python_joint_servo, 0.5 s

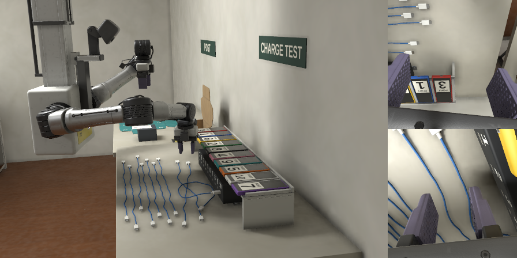R joints 100 22 -104 93 -79 73 -14, 539 -37 93, 1 10 -99, 99 -11 0, 41. L joints 122 51 -79 124 128 -107 81, 330 207 347, 0 0 -100, 0 100 0, 94. Torso joints 257. Base. Camera 685 -1866 613, -6 97 -23, 100 5 -3
right.servo_j([1.749, 0.377, -1.821, 1.625, -1.386, 1.278, -0.251])
right.gripper.move(0.041)
left.servo_j([2.131, 0.887, -1.376, 2.161, 2.240, -1.861, 1.412])
left.gripper.move(0.094)
torso.move(0.257)
base.move(0.000, 0.000, 0.000)

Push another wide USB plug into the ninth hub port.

right.servo_j([1.704, 0.178, -1.777, 1.502, -1.380, 1.304, -0.462])
left.servo_j([2.130, 0.887, -1.376, 2.161, 2.240, -1.860, 1.412])
